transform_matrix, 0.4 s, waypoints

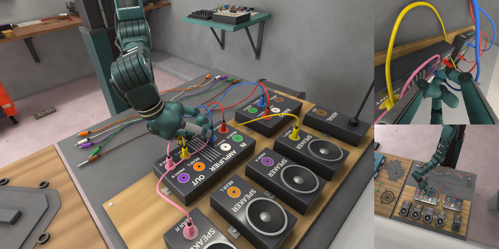R 485 -72 73, 41 71 -57, 29 49 82, 18, tips 0 29 104, 10 6 150, -10 6 150. Base. Camera 791 -368 436, -63 48 -61, 65 76 -8
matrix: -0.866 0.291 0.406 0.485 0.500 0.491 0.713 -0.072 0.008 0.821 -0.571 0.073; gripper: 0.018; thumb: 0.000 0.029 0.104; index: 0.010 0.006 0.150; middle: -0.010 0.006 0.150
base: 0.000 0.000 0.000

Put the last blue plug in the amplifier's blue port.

matrix: -0.865 0.297 0.404 0.484 0.501 0.495 0.710 -0.071 0.011 0.816 -0.577 0.068; index: 0.016 0.009 0.150; middle: -0.015 0.009 0.150
